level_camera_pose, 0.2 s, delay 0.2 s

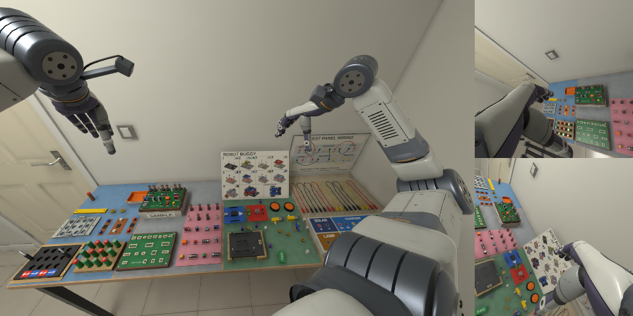R 178 246 453, 0 100 0, -61 0 80, 96, tips 15 -12 123, 21 106 124, 4 106 125, -13 107 122, -28 104 102. L -335 198 365, 0 100 0, 61 0 -80, 96, tips 15 12 123, 21 -106 124, 4 -106 125, -13 -107 122, -28 -104 102. Base. Camera 787, 0 57 82, 100 0 0
R545561363500600500439500580096t500500500i500500500m500500500r500500500l500500500 L416550341500600500561500420096t500500500i500500500m500500500r500500500l500500500 B500500500

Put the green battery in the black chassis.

R545561363500600500439500580078i495500500m501447475r501449484l504464503
